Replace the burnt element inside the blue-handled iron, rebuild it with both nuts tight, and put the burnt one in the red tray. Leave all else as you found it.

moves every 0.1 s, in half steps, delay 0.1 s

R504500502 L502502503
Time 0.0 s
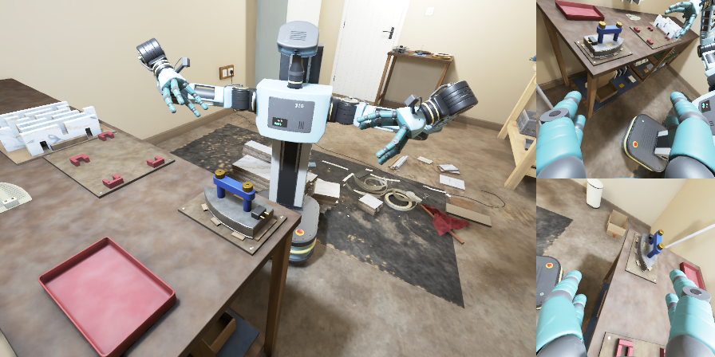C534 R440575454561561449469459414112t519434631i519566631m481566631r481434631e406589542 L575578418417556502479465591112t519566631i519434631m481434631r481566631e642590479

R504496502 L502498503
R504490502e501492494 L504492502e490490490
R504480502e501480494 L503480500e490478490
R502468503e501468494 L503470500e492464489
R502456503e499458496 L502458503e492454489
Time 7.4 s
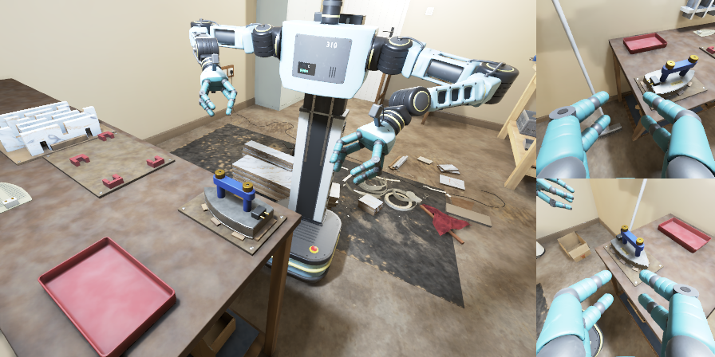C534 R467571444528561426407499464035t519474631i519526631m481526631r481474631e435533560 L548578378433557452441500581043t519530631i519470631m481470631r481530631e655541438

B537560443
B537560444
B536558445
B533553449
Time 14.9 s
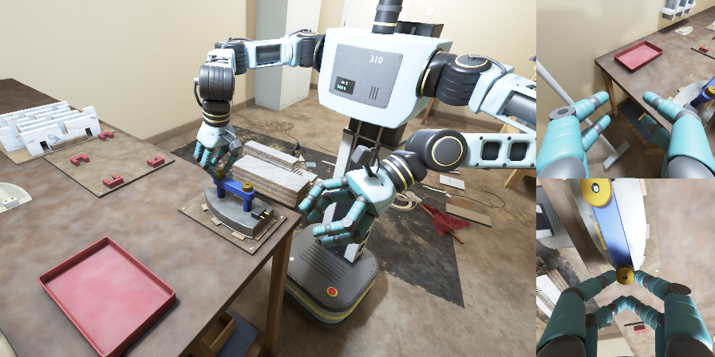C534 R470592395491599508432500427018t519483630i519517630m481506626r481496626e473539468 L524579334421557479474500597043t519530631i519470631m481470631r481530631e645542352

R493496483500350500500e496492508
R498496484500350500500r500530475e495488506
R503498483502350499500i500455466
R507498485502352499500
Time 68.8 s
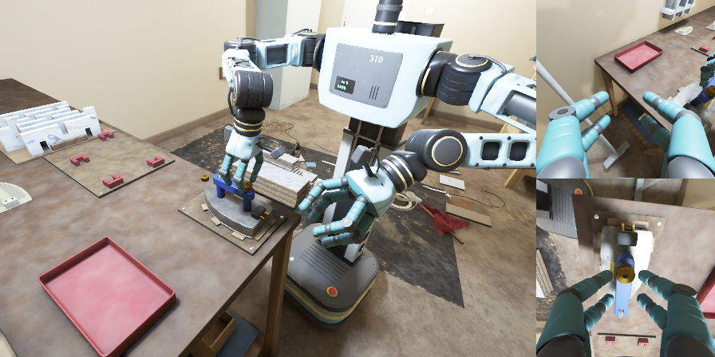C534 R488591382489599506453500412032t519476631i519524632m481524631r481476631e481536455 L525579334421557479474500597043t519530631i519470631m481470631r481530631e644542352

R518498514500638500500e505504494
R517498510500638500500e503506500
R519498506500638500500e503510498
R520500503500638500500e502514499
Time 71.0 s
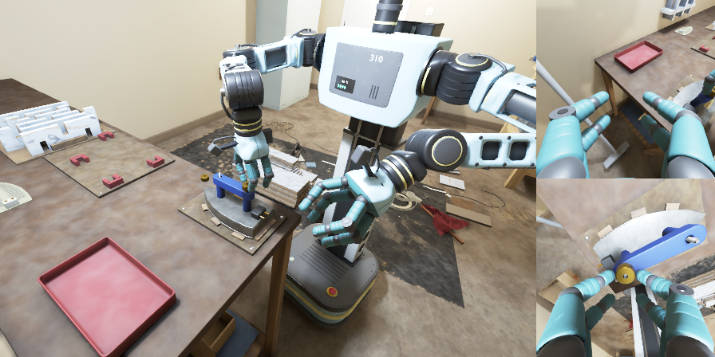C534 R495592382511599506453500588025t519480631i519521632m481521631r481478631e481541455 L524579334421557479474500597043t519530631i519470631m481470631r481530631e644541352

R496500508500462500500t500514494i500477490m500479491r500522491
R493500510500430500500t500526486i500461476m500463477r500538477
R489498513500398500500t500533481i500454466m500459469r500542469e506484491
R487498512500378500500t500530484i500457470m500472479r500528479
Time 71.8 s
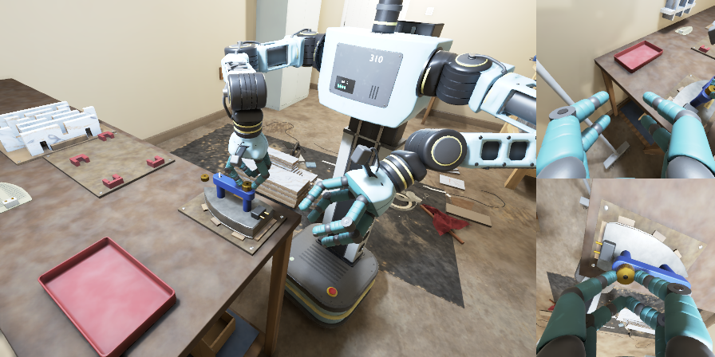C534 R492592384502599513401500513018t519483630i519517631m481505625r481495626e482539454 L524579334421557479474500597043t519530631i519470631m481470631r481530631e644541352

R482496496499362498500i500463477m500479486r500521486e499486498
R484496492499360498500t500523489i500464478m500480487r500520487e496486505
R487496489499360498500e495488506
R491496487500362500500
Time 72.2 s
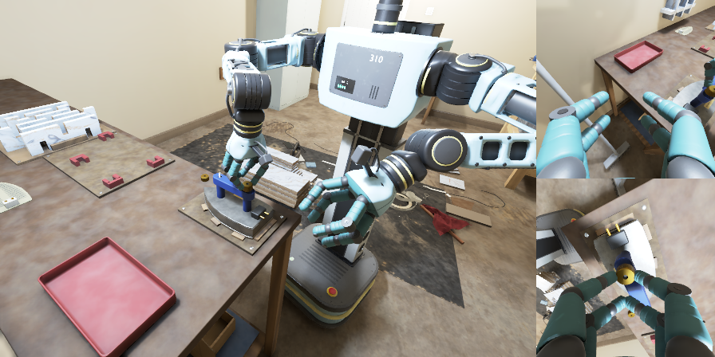C534 R489592383492599510423500436018t518483630i519517631m481505626r481495626e482537454 L524579334421557479474500597043t519530631i519470631m481470631r481530631e644541352

R494496485500362500500
R498496484500362500500
R501496484500362500500
R506496484500362500500e495496506
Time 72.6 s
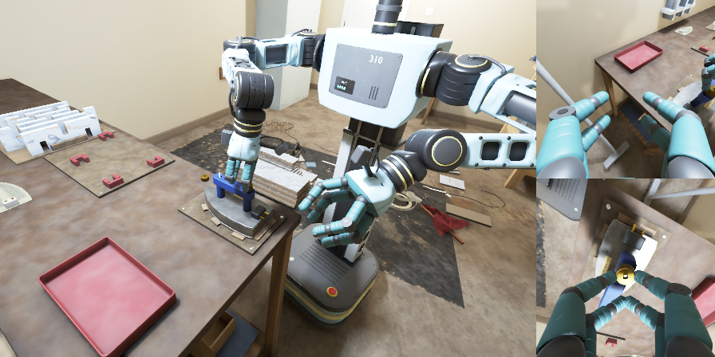C534 R487592380488599501495500400019t518483630i519517631m481505626r481495626e481536455 L524579334421557479474500597043t519530631i519470631m481470631r481530631e645542352

R510496486500362500500e495496506
R513496488500360500500e495496506
R516496491500360500500
R518496494502362499500
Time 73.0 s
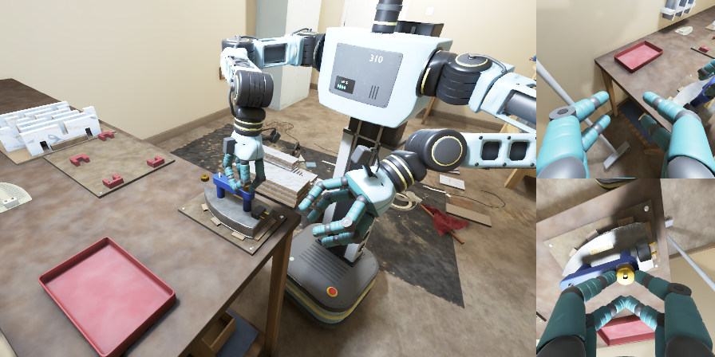C534 R488592377491599491570500428019t518483630i519517630m481505626r481495626e479536457 L524579334421557479474500597043t519530631i519470631m481470631r481530631e645541352

R519496499502362499500
R520496503500362500500
R520496508500362500500e502502496
R520496510500362500500e504500495
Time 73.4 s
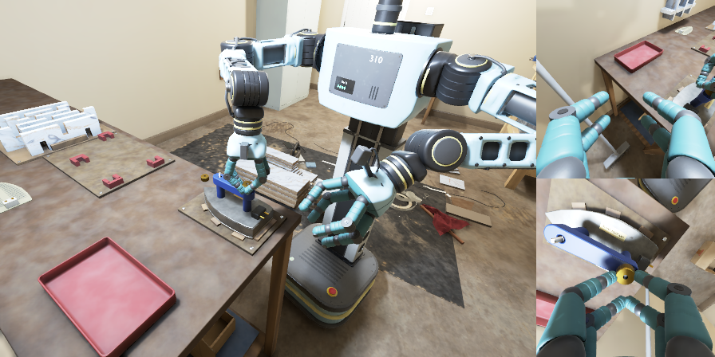C534 R492592375501599488600500503019t518483630i519517631m481505626r481495626e479537458 L524579334421557479474500597043t519530631i519470631m481470631r481530631e645542352

R518496514500362500500e505500494
R514496517500360500500e507504490
R511496519500360500500e509504489
R508496521500368500500e507500493
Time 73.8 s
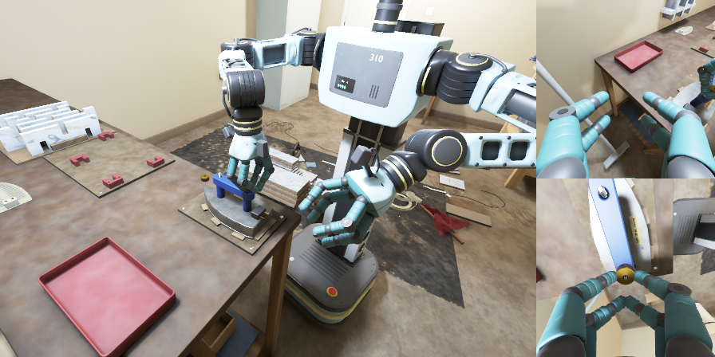C534 R495592377509599492566500575019t518483630i519517631m481505626r481495626e479538457 L524579334421557479474500597043t519530631i519470631m481470631r481530631e645541352

R504496517500408500500
R503496510500452500500
hold
hold
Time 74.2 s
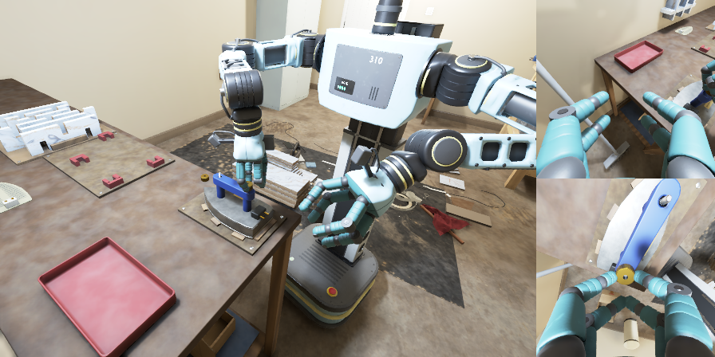C534 R496592379512599499511499599019t518483630i519517631m481505626r481495626e480538456 L524579334421557479474500597043t519530631i519470631m481470631r481530631e645542352

hold
R501496504498500501500
hold
R500496503498504501500t500512496i499480492m500490495r500510495
R500496503500510500500t500501500i500501500m500499500r500499500
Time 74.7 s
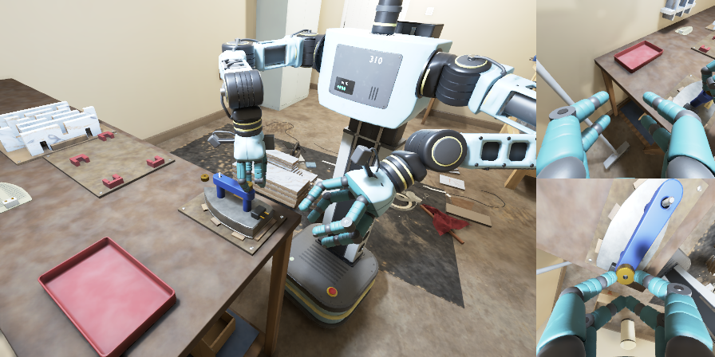C534 R496592379512599499510500600019t518483630i519517631m481505626r481495626e480538456 L524579334421557479474500597043t519530631i519470631m481470631r481530631e645542352

R499496498500528500500t500498500i500502500m500502500r500498500
R499498496500554500500t500496500i500504500m500504500r500497500
R496498491498584501500r500497500
R492500489498610501500r500498500e496496505
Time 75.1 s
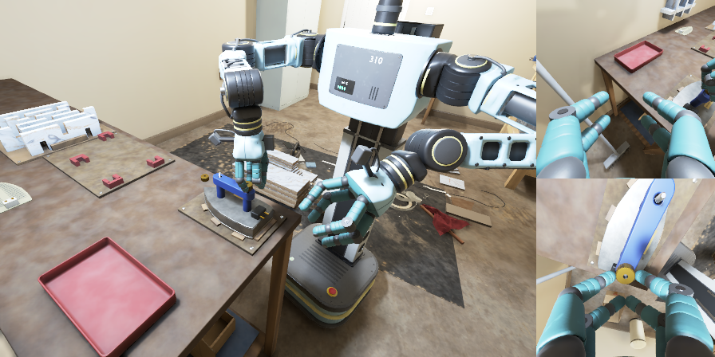C534 R496591379512599498519500598024t518480630i519520631m481507626r481492626e480538457 L525579334421557479474500597043t519530631i519470631m481470631r481530631e645542352

R487500489500628500500i500502500m500509502r500492502
R486500490500636500500i500502500m500511504r500489504
R484500494500638500500t500499501m500511504r500489504
R482498498500638500500m500508503r500492503e500494497
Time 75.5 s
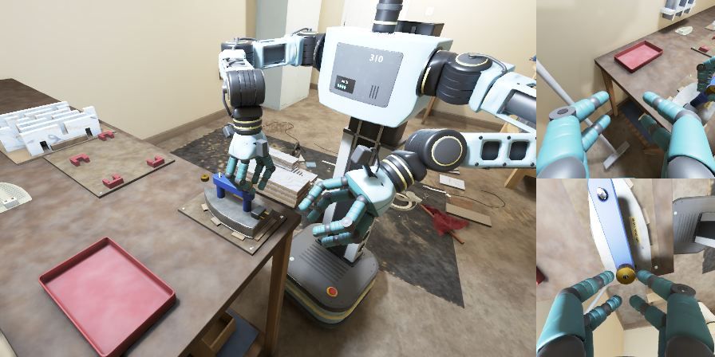C534 R494592376508599491575500566029t518478630i519522631m481513627r481487627e479537458 L524579334421557479474500597043t519530631i519470631m481470631r481530631e644541352

R481498501500638500500m500506501r500495501e502490496
R481498504498638501500t500499500m500504501e502490499
R481498508498638501500e504494495
R484498512498638501500r500499500e505496494
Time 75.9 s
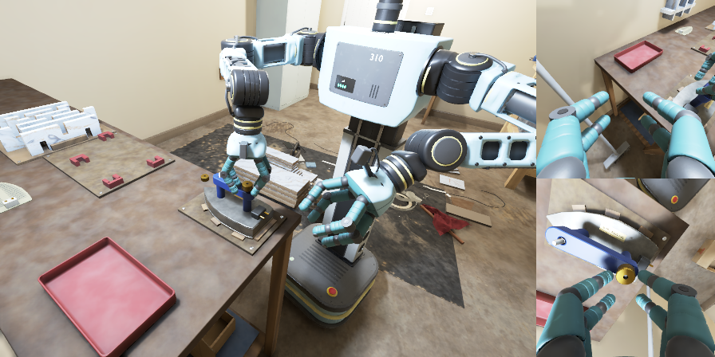C534 R491592375499599489600500490031t518477631i519524631m481522631r481478631e479536458 L524579334421557479474500597043t519530631i519470631m481470631r481530631e644541352

R486498515500638500500e509500489
R488500518500640500500e509500491
R491500521500640500500e509498489
R496498522498638501500
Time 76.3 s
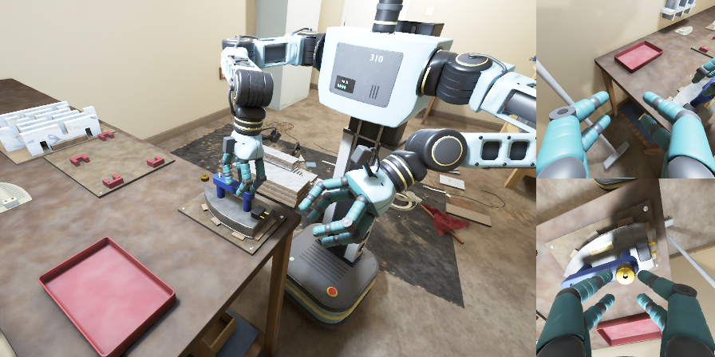C534 R488592377490599493561500420032t518476631i519524631m481524631r481476631e480536456 L524579334421557479474500597043t519530631i519470631m481470631r481530631e644541352

R499498523498638501500
R504498522498638501500
R506500523500638500500
R511500519500638500500e509504491
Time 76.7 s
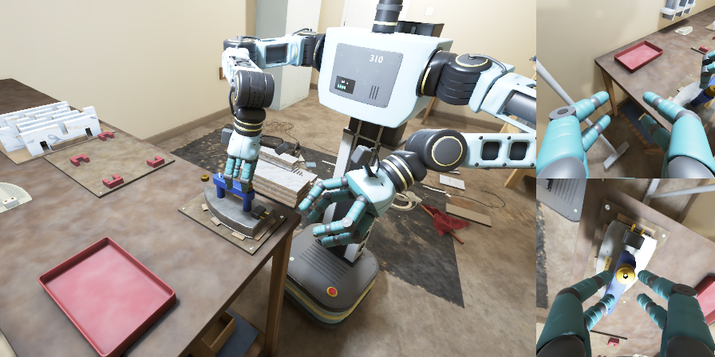C534 R487591381488599503472500404032t518476631i519524631m481524631r481476631e481536455 L524579334421557479474500597043t519530631i519470631m481470631r481530631e644541352

R514498517500638500500
R517498513500638500500
R518498512500638500500
R519500506498638501500
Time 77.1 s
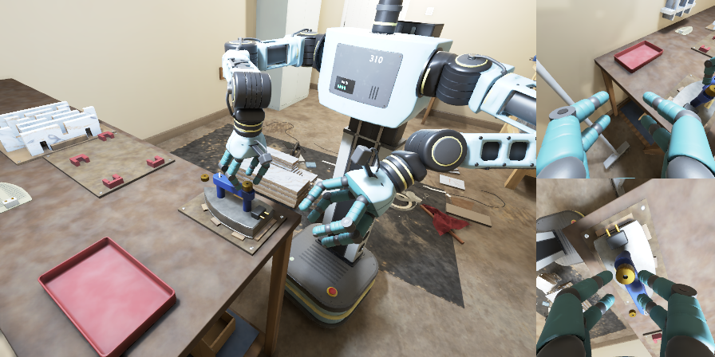C534 R489592383493599510416500446032t518476631i519524631m481524631r481476631e482537454 L524579334421557479474500597043t519530631i519470631m481470631r481530631e644542352

R520500503498638501500e500508500
R519498499500640500500e500506503
R518498494500640500500e500506503
R516498491500638500500e498508504
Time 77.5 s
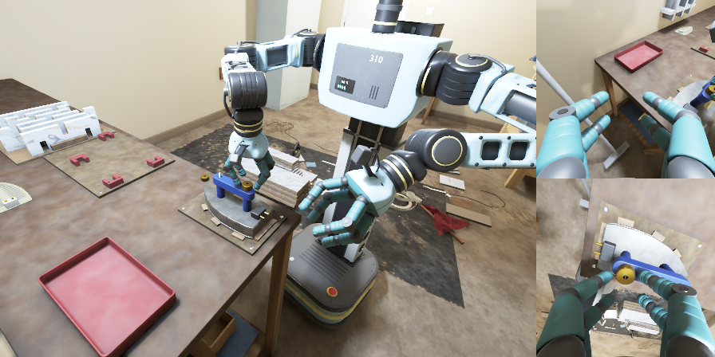C534 R493592384504599511406500535032t518476631i519524631m481524631r481476631e482539454 L524579334421557479474500597043t519530631i519470631m481470631r481530631e644541352

R511500492500614500500
R508500497500570500500
hold
hold
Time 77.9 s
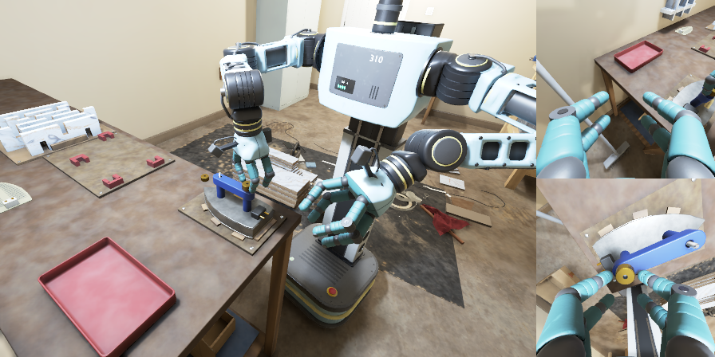C534 R495592382510599507447500585032t518476631i519524631m481524631r481476631e481540455 L524579334421557479474500597043t519530631i519470631m481470631r481530631e644541352

R500498503
hold
Rt500505500i500495500m500495500r500504500
R500500503497498500500
R500500503497496500500t500505500i500495500m500495500r500504500
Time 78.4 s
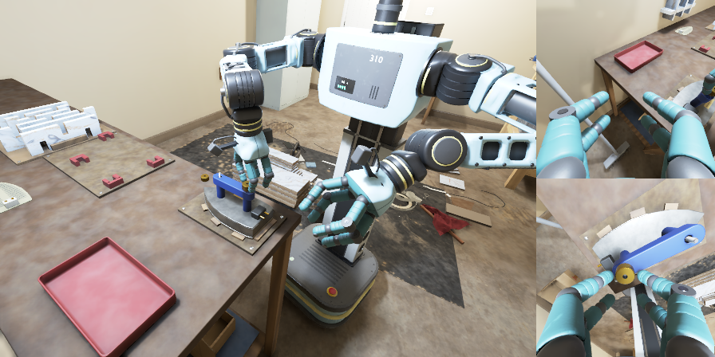C534 R495592382511599506453500588027t518478631i519522631m481522631r481478631e481540455 L524579334421557479474500597043t519530631i519470631m481470631r481530631e644541352

R500500503500494500500t500504500i500496500m500496500r500504500
R497498507500476500500t500515494i500477490m500478490r500522491
R495498511500448500500t500528484i500458472m500460473r500540474
R492498513500412500500t500533479i500453463m500458466r500541467
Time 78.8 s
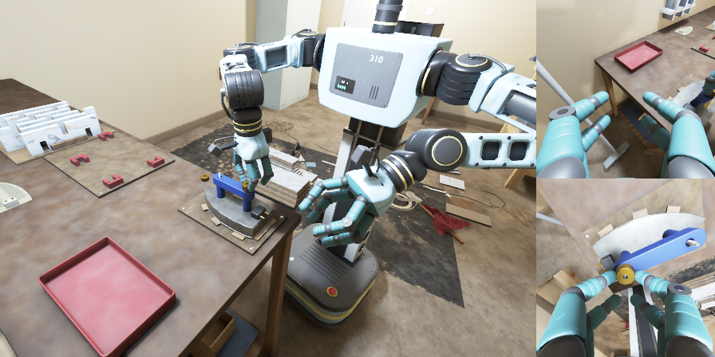C534 R495592382510599506446500584020t518482631i519518631m481508627r481492627e481540455 L525579334421557479474500597043t519530631i519470631m481470631r481530631e644541352

R488498514500386500500t500528485i500459472m500474481r500526481
R484496512500370500500t500524488i500462476m500478485r500522485e507488490
R483496510500364500500t500523488i500463477m500479486r500521486e503484498
R480496507498362501500t500522490i500465479m500480488r500519488e500482497
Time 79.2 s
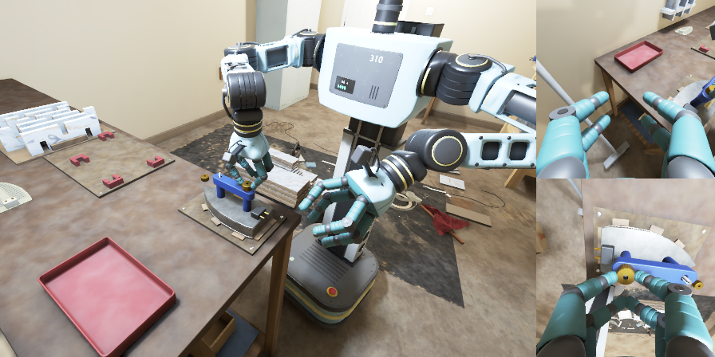C534 R493592384504599512406500533018t518483630i519518630m481505625r481495625e482540454 L524579334421557479474500597043t519530631i519470631m481470631r481530631e644541352

R480496502500362500500i500466480m500481488
R480496497500362500500t500521490r500518489
R483498493500362500500i500467481m500482489
R486498490500362500500t501520491i500468482m500483490r500517490
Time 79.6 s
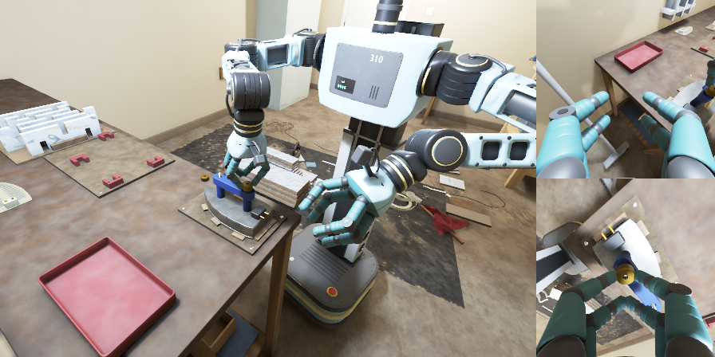C534 R489592384494599511412500453019t518483630i519517630m481505626r481494626e482537454 L525579334421557479474500597043t519530631i519470631m481470631r481530631e644541352

R486496488500362500500e494490509
R492496486500362500500r500516490e495488506
R496496483500362500500m500484490e495492506
R500496483500362500500e495498506
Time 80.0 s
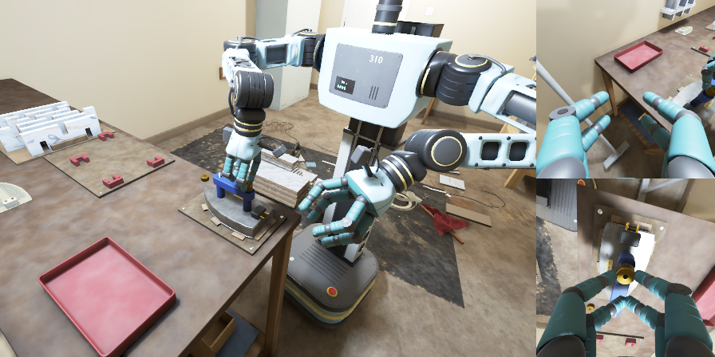C534 R487592381488599503474500403019t519482630i519517630m481505626r481494626e481536455 L524579334421557479474500597043t519530631i519470631m481470631r481530631e644542352

R503498483500362500500i500469483r500516491e495500506
R507496485500362500500e493496507
R512496486500360500500
R515496490500360500500
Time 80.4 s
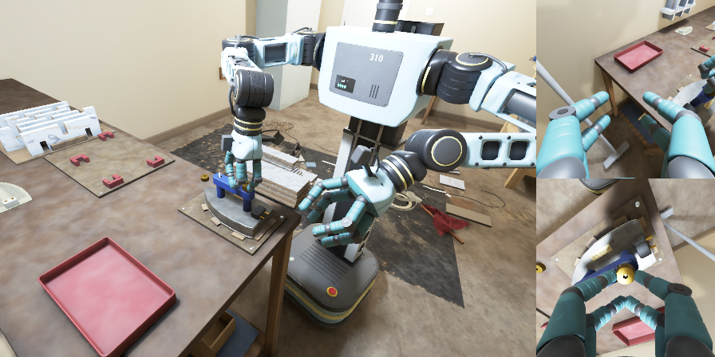C534 R487592378489599494545500410019t519483630i519518630m481505626r481494626e480536456 L524579334421557479474500597043t519530631i519470631m481470631r481530631e644541352

R517496493500362500500t499519492m500484491
R519496496500362500500
R520496500500362500500e498500501
R520496503500362500500
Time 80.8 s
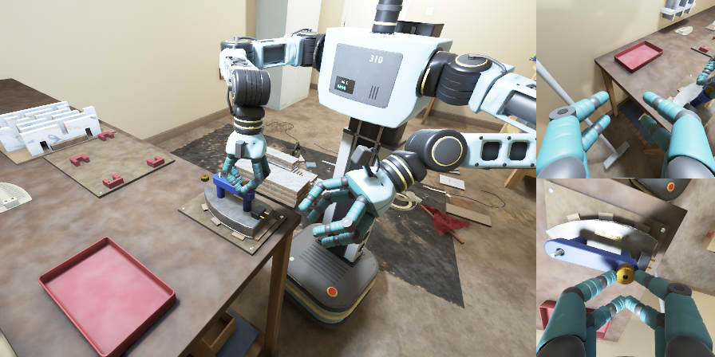C534 R491592375498599488598500482019t519482630i519517630m481505626r481494626e479537458 L524579334421557479474500597043t519530631i519470631m481470631r481530631e645541352

R519496509500362500500i501470484m500485491r500515491
R518496512500362500500t500518492i501470484
R516498516500360500500i501471485m500486492r500514492
R513496518501360502500i501471485e509500491
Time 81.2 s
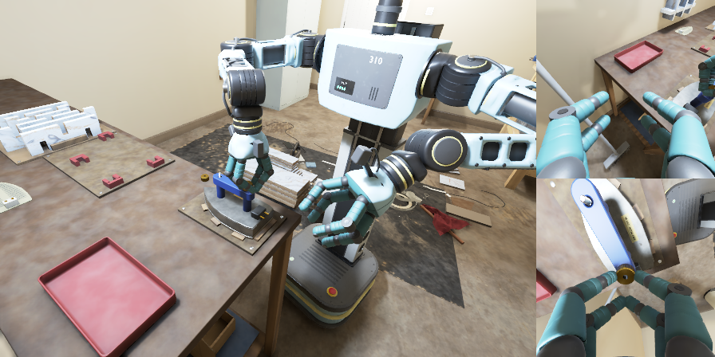C534 R494592376507599489586500552019t518482630i519518630m481505626r481494626e479537458 L524579334421557479474500597043t519530631i519470631m481470631r481530631e645542352

R510496520501360502500e511498487
R506496518500386500500e509496489
R504496512500430500500e507500493
Re504496495
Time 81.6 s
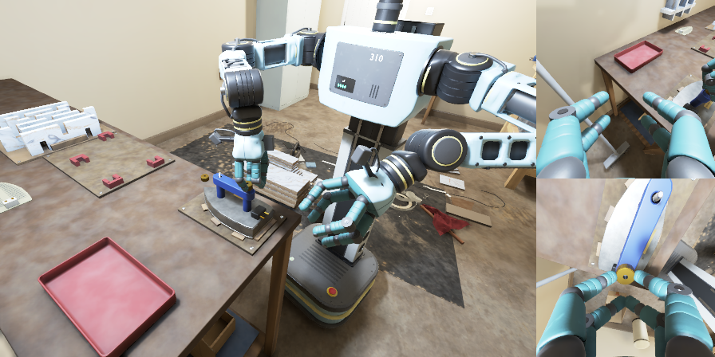C534 R496591379512599498517500599019t518482630i519518630m481505626r481494626e480538457 L525579334421557479474500597043t519530631i519470631m481470631r481530631e644541352

R501496504
hold
hold
hold
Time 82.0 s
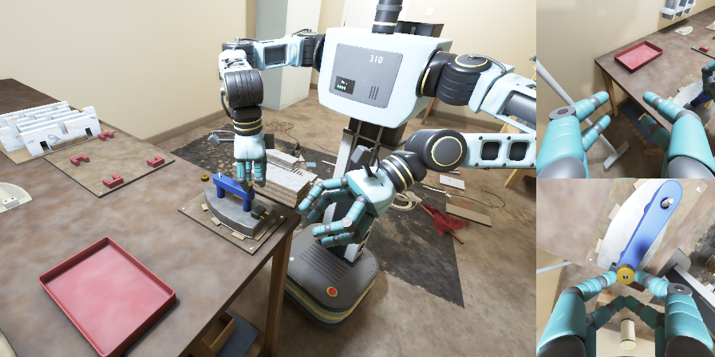C534 R496591379512599499510500600019t518482630i519518630m481505626r481494626e480537456 L524579334421557479474500597043t519530631i519470631m481470631r481530631e644542352

hold
hold
R500494503
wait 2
R501494502498506501500t500509497i500484494m500493496r500507496
R500494500498516501500t500499500i500499500m500501500r500501500
R500494497498542501500t500498500i500502500m500502500r500498500
R498496494500568500500t500496499i500504499m500504500r500496500
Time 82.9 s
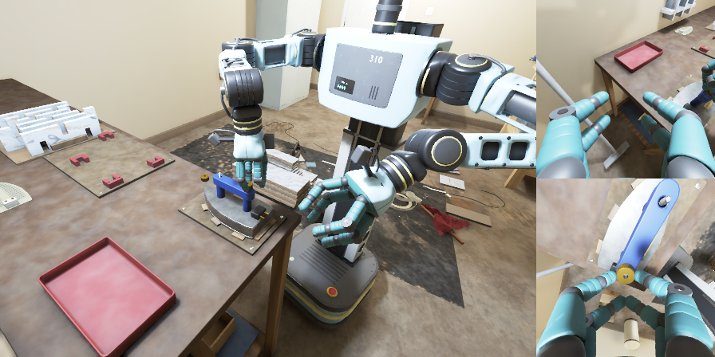C534 R496591379512599498515500599022t518481630i519519631m481506626r481493626e480537457 L524579334421557479474500597043t519530631i519470631m481470631r481530631e645542352

R493498490500598500500t500496500i500503499m500503500r500496500
R489500488500620500500t500498500
R486500490500632500500t500499501m500509503r500492503e496494505
R484500492500638500500t500499501i500501501m500511504r500490504e498490504
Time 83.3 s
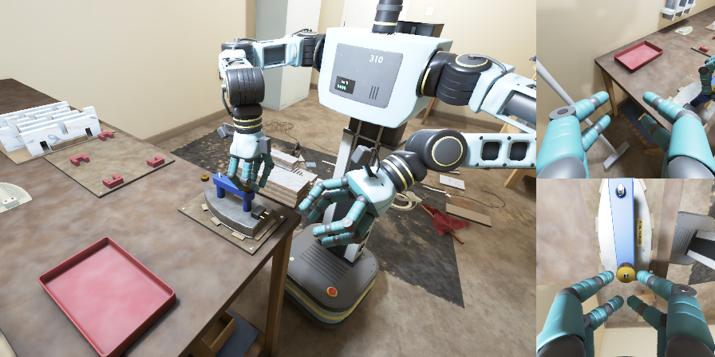C534 R495591377510599493560500580029t518478630i519522630m481509626r481490626e479538457 L525579334421557479474500597043t519530631i519470631m481470631r481530631e644542352

R482500496500638500500i500501501m500511504r500490504e500492500
R482498498500638500500m500508502r500492502e502494496
R482498503499638498500i500501500m500505501r500495501e500492500
R482498506498638501500
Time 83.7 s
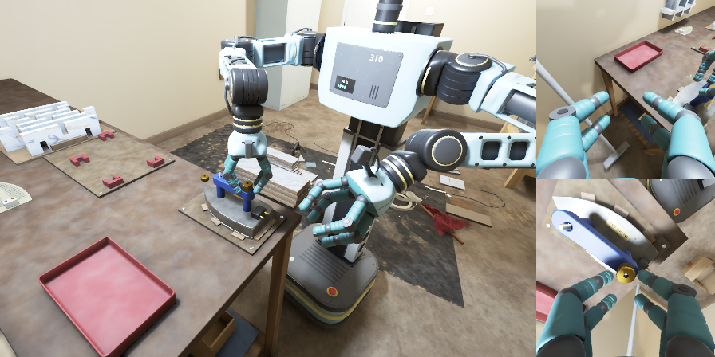C534 R492591375501599488599500511031t518477631i519524631m481520630r481479630e479536458 L524579334421557479474500597043t519530631i519470631m481470631r481530631e644541352

R483498510498638501500
R485498513500638500500m500501500
R487500519499640498500r500499500
R490500520499640498500e507496490
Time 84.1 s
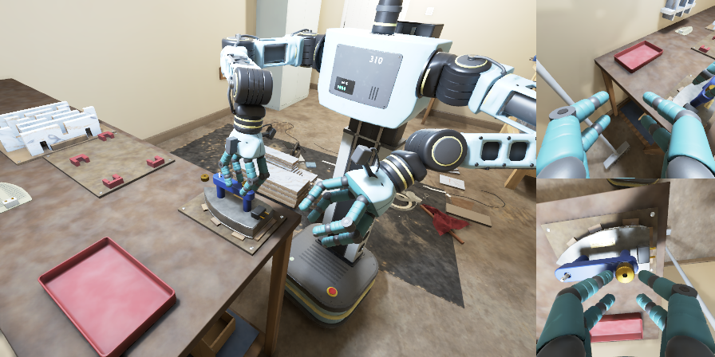C534 R488591377491599492569500427031t518476631i519524631m481523631r481477631e479535457 L524579334421557479474500597043t519530631i519470631m481470631r481530631e644542352

R494498522500638500500
R498498521500638500500
R502500523500638500500
R505500521500638500500
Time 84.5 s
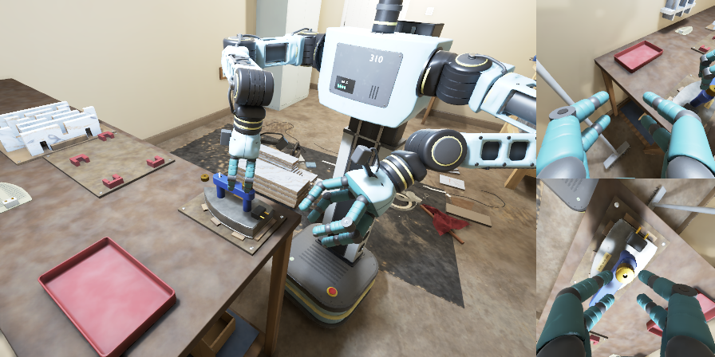C534 R487591380488599501493500400031t518476631i519524631m481523631r481476631e481535456 L524579334421557479474500597043t519530631i519470631m481470631r481530631e644541352

R510498520500638500500e509504489
R513498518500638500500e509506491
R516498516500638500500e505504497
R518500514500638500500e503508498
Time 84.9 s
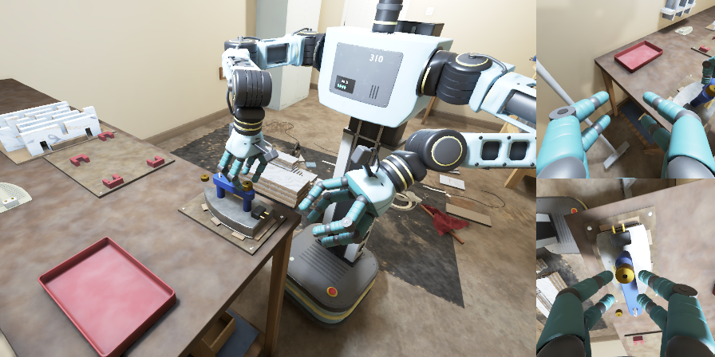C534 R489591383493599509422500438031t518476631i519524631m481523631r481476631e482536454 L524579334421557479474500597043t519530631i519470631m481470631r481530631e644541352

R519500509500638500500
R518498504500638500500
R520498500500638500500
R518498497500640500500e498506504
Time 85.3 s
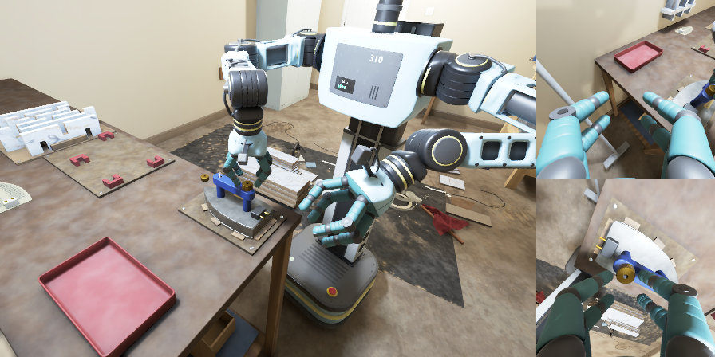C534 R492591384502599512401500515031t518476631i519524631m481523631r481476631e482538454 L524579334421557479474500597043t519530631i519470631m481470631r481530631e644541352

R517498493500640500500
R513498491500632500500
R510500493500592500500
R506500498500548500500
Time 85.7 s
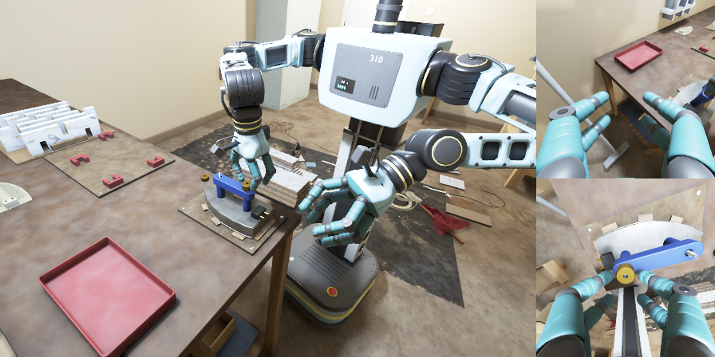C534 R495591382510599507443500582031t518476631i519524631m481523631r481476631e482539455 L524579334421557479474500597043t519530631i519470631m481470631r481530631e644541352

hold
hold
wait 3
R500500503
hold
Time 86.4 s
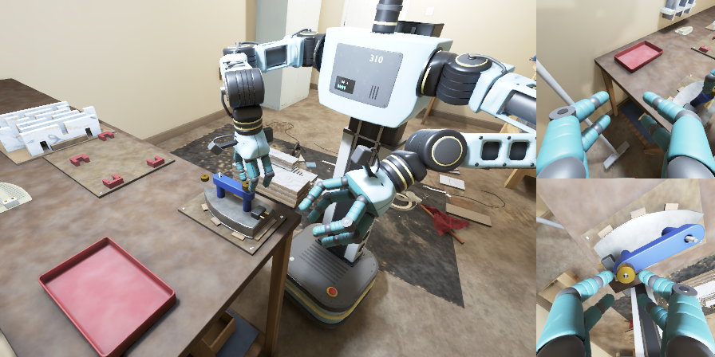C534 R495591382511599506453500588031t518476631i519524631m481523631r481476631e481540455 L524579334421557479474500597043t519530631i519470631m481470631r481530631e644541352

R500502503
hold
R501500504
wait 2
Rt500505500i500495500m500496500r500504500
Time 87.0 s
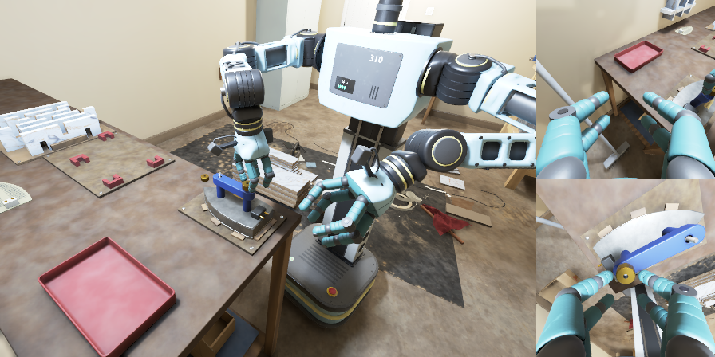C534 R495591382511599506453500588031t518476631i519524631m481523631r481476631e481540455 L524579334421557479474500597043t519530631i519470631m481470631r481530631e644541352

R501500504500498500500
R499500506500496500500t500505500i500495500r500504500
R499500506500488500500t501500500i500496500m500496500r500504500
R496500508500462500500t500508497i500488496m500489496r500511496
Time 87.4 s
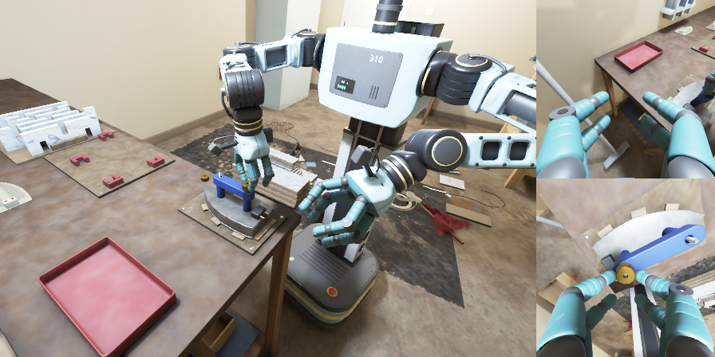C534 R495591382511599506452500588024t518480631i519520631m481520631r481480631e481540455 L525579334421557479474500597043t519530631i519470631m481470631r481530631e644541352

R493500510500430500500t500524489i500466482m500467483r500533483
R489498513500398500500t500535478i500452462m500456464r500545464
R485498513500378500500t500535478i500453461m500465470r500535470e505488494
R483498510500368500500t500532482i500455467m500471478r500529477e505488494
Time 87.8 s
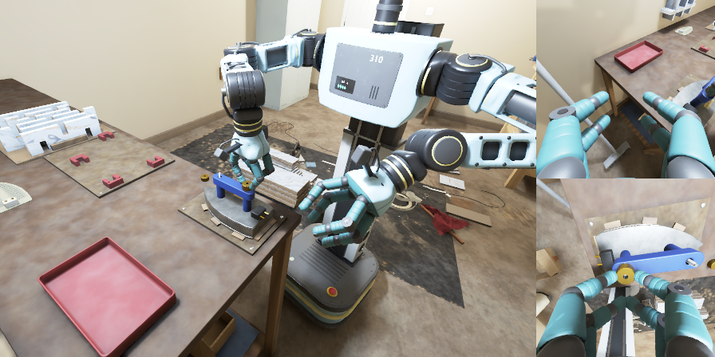C534 R494592383507599510420500559018t519483629i519518631m481504625r481495625e482540454 L525579334421557479474500597043t519530631i519470631m481470631r481530631e644541352

R480498510500364500500t499529485i500458471m500474482r500526481e502486496
R481498504500362500500t499527487i500460474m500476484r500524484e502486499
R480498500500360500500t500526487i500461475m500478485r500523485
R482498496499360498500t500525489i500463478m500479487r500521487
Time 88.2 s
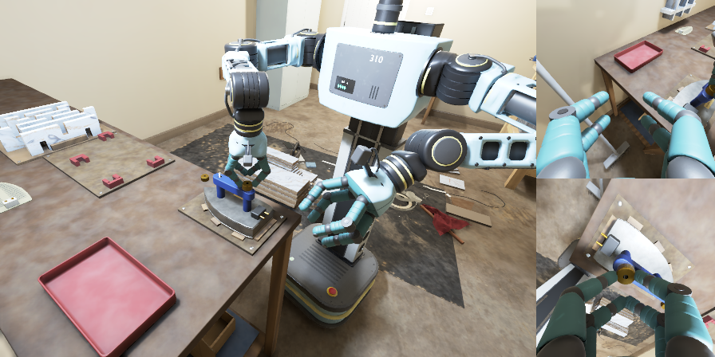C534 R491592384497599512402500483018t518483630i519518631m481505625r481495626e482537454 L524579334421557479474500597043t519530631i519470631m481470631r481530631e644541352

R483498493499362498500t500523490i500465480m500481488r500520488
R486498488500362500500i500466481m500482489r500519489
R490498485500362500500t500521491i500468483m500484491r500517490e496492505
R494498485500362500500t500520492i500470484m500485492r500515491e494490509
